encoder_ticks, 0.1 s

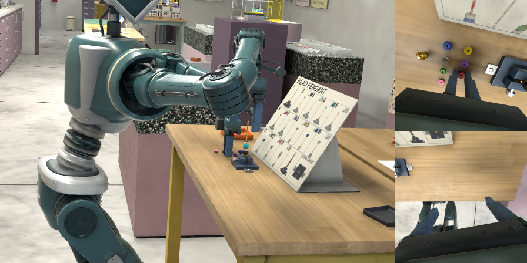R joints 116 78 -89 132 -68 106 -123, 297 -301 1054, 0 -1 -100, 0 -100 1, 110. L joints 83 25 -93 97 -97 85 -120, 444 65 864, 0 0 -100, -21 -98 0, 17. Torso joints 363. Base. Camera -439 -1637 1383, 40 89 -23, 92 -40 6
3365,2938,1035,3547,1273,3255,644,110,2993,2336,988,3156,946,3013,686,17,363,0,0,2048

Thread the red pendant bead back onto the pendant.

3365,2939,1035,3547,1273,3255,644,110,3018,2337,1006,3164,972,3039,690,13,363,0,0,2048
